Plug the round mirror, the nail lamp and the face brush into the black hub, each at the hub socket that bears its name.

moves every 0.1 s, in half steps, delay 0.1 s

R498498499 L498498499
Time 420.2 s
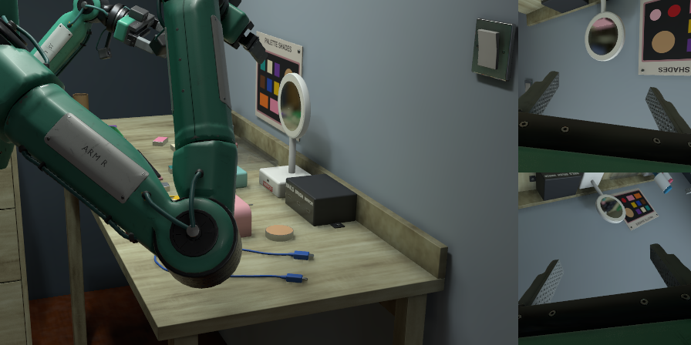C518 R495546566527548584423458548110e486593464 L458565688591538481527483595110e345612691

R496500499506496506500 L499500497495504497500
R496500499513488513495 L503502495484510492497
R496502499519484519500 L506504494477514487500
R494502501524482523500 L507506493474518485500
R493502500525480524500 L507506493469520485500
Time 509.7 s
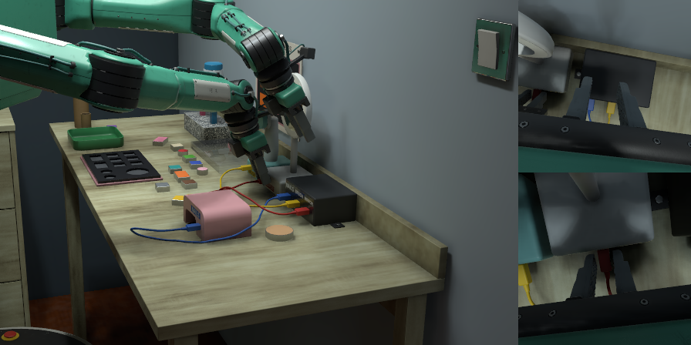C518 R510641668532594513537500407027e439566587 L531605638546587518535500406032e477550717

hold
R493494497 L496492501500500500508
R484478493 L492476503
R473462485500500500506 L487454508500500500520
R460454473 L483430517
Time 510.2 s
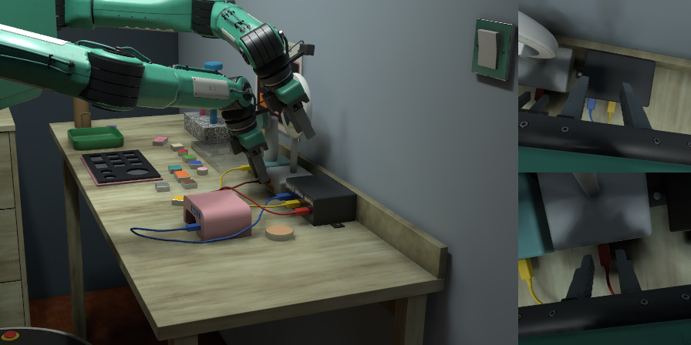C518 R508638667532594513537500407028e439565585 L531602638546587517535500406050e477550718

R448454459500498500514 L480414522500500500511
R437454442e485468419 L478410524e496456525
R431452431500500500510e480464410 L482418524e498458525
R428452428e473468409 L485436519e499472516
R428452428500500502508e468470412 L490460512500498500500e498484511
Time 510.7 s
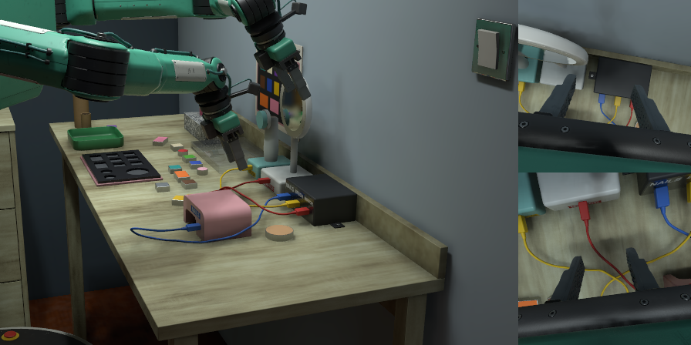C518 R495627656533594513538500407053e436557566 L526583644546587517535500406070e477540725

R430450427 L495480505
R430450427498500500507
R430450429
R430452429e449466420
R432454429
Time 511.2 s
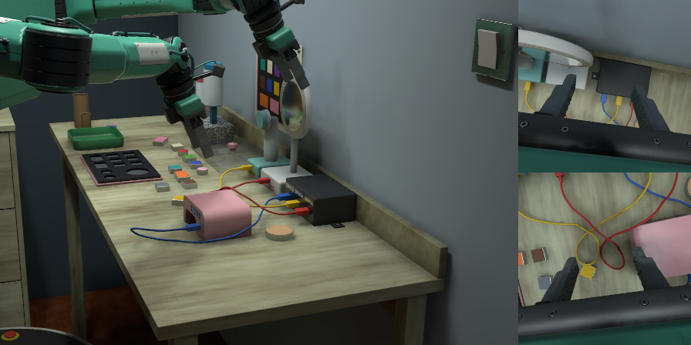C518 R475613635533594513538500407068e425549544 L526578646546587518535500406070e477537726

R438462436
R452472448
R467482465
R485490484
hold
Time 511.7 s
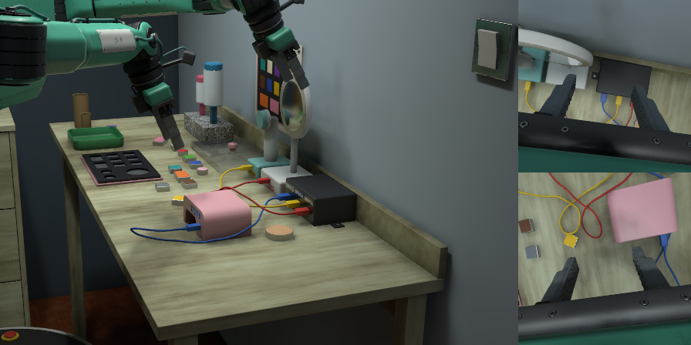C518 R463606622532594513538500407068e413543528 L525578646546587518535500406070e477537726

hold
hold
L496498501
R498500502 L496498503
hold
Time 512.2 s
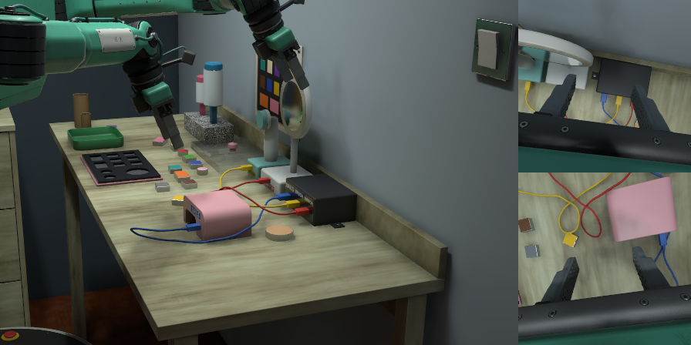C518 R463606621532594513538500407068e412543528 L525578646546587518535500406070e477537726

hold
hold
hold
hold
hold
